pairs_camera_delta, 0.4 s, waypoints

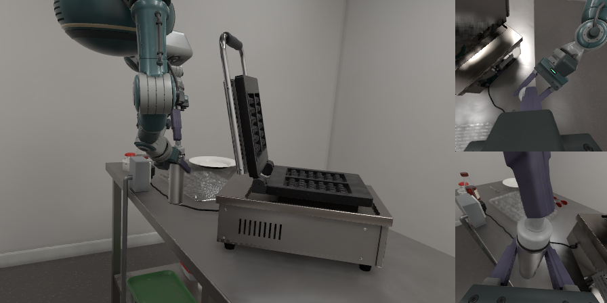R -151 52 1133, 23 38 90, 94 13 -30, 45. L -152 -45 1093, 13 94 -31, -82 -8 -56, 0. Camera 433, 7 -98 -18

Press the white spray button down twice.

R: position x=+0 y=+1 z=-3 rotation rx=-0.6 ry=+0.0 rz=-0.1 grip=-10 | L: position x=+0 y=-2 z=-1 rotation rx=+0.1 ry=+0.0 rz=+0.3 grip=+5
